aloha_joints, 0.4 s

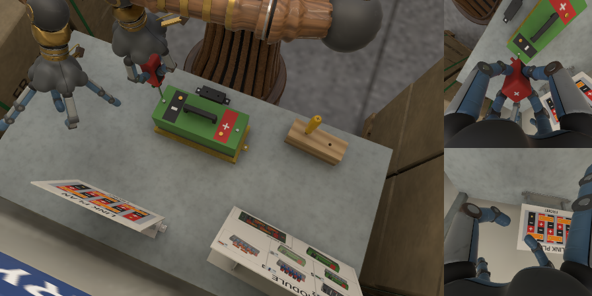R joints 51 96 -87 113 68 -74 9, 783 -214 1098, 54 3 -84, 46 82 33, 48, tips 0 -34 162, 143 0 160, 0 34 163, -143 0 160. L joints 22 109 -85 104 110 -90 -10, 582 -44 1159, -2 -1 -100, 5 100 -1, 35, tips 0 26 177, 28 1 178, 2 -28 178, -26 -1 177. Torso joints 302. Base. Camera 941 303 1897, -29 -12 -95, -38 92 0
[0.392, 1.900, -1.480, 1.810, 1.927, -1.571, -0.183, 0.18, 0.000, 0.026, 0.177, 0.028, 0.001, 0.178, 0.002, -0.028, 0.178, -0.026, -0.001, 0.177, 0.898, 1.678, -1.515, 1.964, 1.186, -1.290, 0.164, 0.24, 0.000, -0.034, 0.162, 0.143, 0.000, 0.160, 0.000, 0.034, 0.163, -0.143, 0.000, 0.160, 0.302, 0.000, 0.000, 0.000]

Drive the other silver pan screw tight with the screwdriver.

[0.392, 1.881, -1.496, 1.819, 1.908, -1.558, -0.164, 0.10, 0.000, 0.000, 0.160, -0.012, 0.003, 0.151, 0.001, 0.012, 0.151, 0.012, -0.003, 0.150, 0.898, 1.679, -1.515, 1.965, 1.185, -1.291, 0.165, 0.25, 0.000, -0.034, 0.162, 0.147, 0.000, 0.157, 0.000, 0.034, 0.163, -0.147, 0.000, 0.156, 0.302, 0.000, 0.000, 0.000]
